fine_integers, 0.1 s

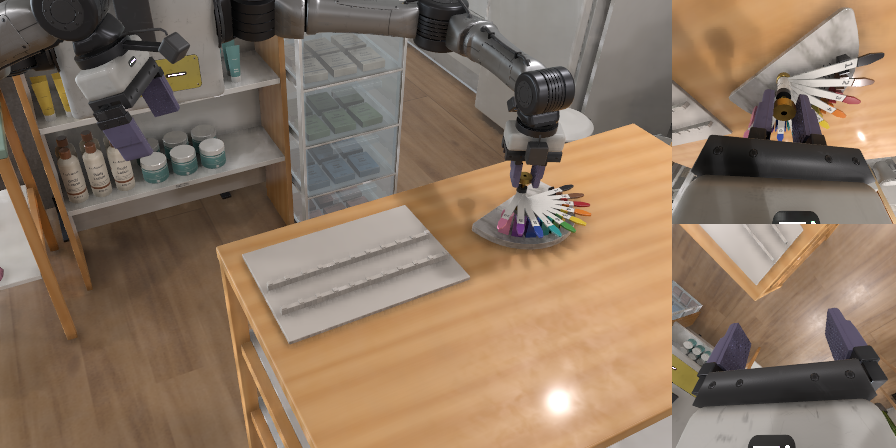R 526 -26 335, 13 31 -94, 88 -47 -3, 94. L 507 603 86, 0 0 -100, 41 91 0, 25. Base. Camera 1290 -50 768, -72 27 -64, 35 94 0
52641,-2591,33545,-25019,-14918,-4085,9400,50724,60317,8599,-6568,-30708,-19,2501,0,0,0

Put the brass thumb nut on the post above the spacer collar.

52639,-2589,33546,-25019,-14918,-4085,9400,50685,60334,8367,-6566,-30707,-19,0,1,10,2
